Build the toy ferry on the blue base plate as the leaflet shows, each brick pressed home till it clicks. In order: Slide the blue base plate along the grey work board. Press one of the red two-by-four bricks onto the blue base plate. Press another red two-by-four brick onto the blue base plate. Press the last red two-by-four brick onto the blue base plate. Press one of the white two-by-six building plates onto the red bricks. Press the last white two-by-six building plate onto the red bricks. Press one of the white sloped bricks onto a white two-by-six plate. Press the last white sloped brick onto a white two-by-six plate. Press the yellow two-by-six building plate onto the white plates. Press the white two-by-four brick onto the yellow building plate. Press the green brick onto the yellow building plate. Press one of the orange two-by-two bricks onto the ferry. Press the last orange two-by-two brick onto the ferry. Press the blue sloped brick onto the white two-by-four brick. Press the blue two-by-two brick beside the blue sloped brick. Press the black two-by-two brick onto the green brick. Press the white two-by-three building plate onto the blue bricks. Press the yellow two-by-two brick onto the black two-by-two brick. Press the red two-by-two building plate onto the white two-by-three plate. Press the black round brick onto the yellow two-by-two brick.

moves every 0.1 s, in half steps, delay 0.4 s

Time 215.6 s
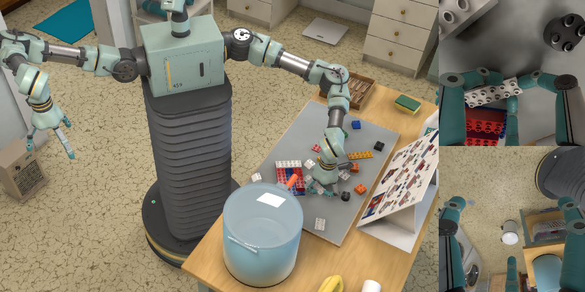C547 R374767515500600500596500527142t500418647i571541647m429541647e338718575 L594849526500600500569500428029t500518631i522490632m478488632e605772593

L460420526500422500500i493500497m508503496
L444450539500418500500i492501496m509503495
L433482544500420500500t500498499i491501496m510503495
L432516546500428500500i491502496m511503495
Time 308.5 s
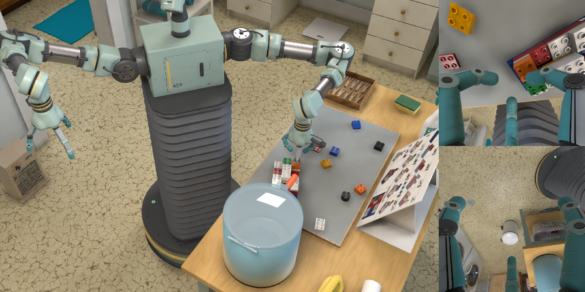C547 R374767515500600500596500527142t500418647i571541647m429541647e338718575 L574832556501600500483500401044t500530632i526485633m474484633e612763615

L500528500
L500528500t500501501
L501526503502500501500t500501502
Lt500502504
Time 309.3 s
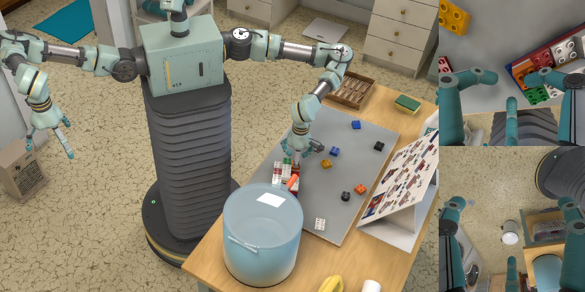C547 R373767515500600500596500527142t500418647i571541647m429541647e338718575 L573837555501600497482497402043t500527628i526485633m474484633e612765615

L503522507t500507508
L503526507t500508509
L503528507t500509509
Lt500510510
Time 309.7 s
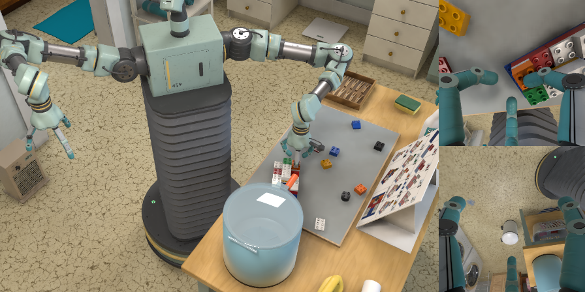C547 R373767515500600500596500527142t500418647i571541647m429541647e338718575 L573837555500600496482496402042t500527629i526485633m474484633e612765615

Lt500512510
Lt500513510
Lt500514510
Lt500514510
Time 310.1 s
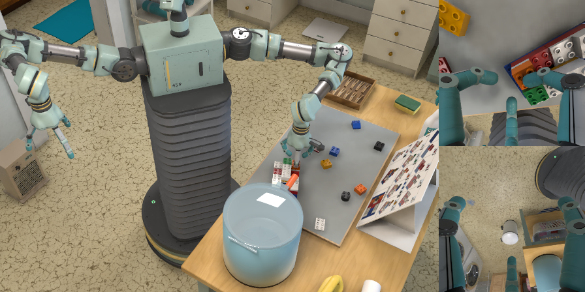C547 R373767515500600500596500527142t500418647i571541647m429541647e338718575 L573837555500600495482496402042t500526630i526485633m474484633e612765615

L503520507t500517510i501499500m499500500
L503474509t500518510
L508430510t500518510
L526424491507502497500t500516507
L550446473502504497500t500500498
L584482455499508494500t500490494e500484493
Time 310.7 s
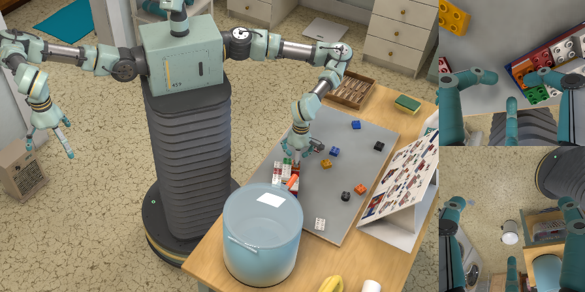C547 R373767515500600500596500527142t500418647i571541647m429541647e339718575 L574837556500600495482496402044t500528632i527485633m473485633e612765616

L612504443496514492500t500488493e500488490
L630514434494518491500t500492496
L637520431490520490500
L638524430488520489500
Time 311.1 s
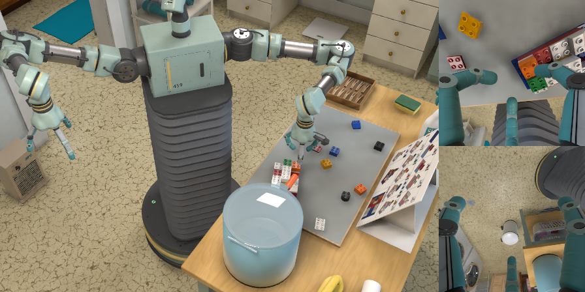C547 R374767515500600500596500527142t500418647i571541647m429541647e338718575 L579827553501600499481499402054t500543639i527484633m473484633e612761616

L636526433488520489500
L629526436490518490500
L618526440490516490500
L596524452493512493500
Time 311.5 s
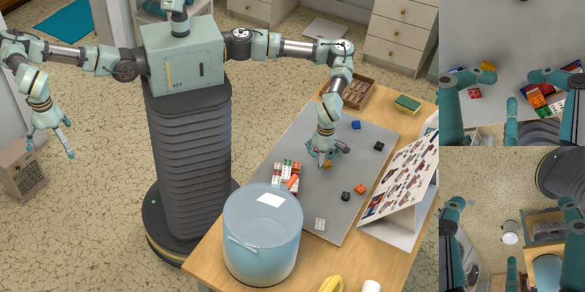C547 R374767515500600500596500527142t500418647i571541647m429541647e338718575 L600830542505600495471496404048t500533634i527484633m473484633e612760613

L570522465495508494500
L540514481
hold
L506500499
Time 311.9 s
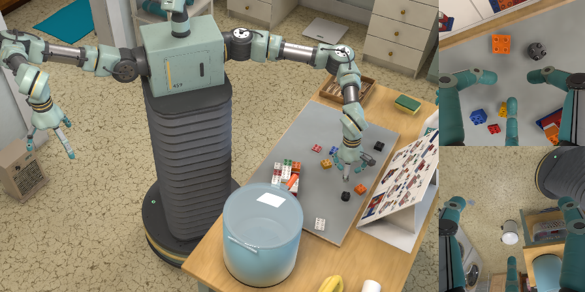C547 R374767515500600500596500527142t500418647i571541647m429541647e338718575 L622834531508599489461493408048t500533634i527484633m473484633e610763606

hold
hold
hold
hold
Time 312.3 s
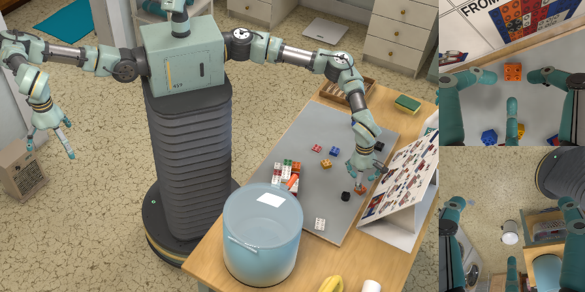C547 R374767515500600500596500527142t500418647i571541647m429541647e338718575 L629837527510599487459492409048t500533634i527484633m473484633e609764603

L497514501
L496532499
L497546501
L497546501
L499534502
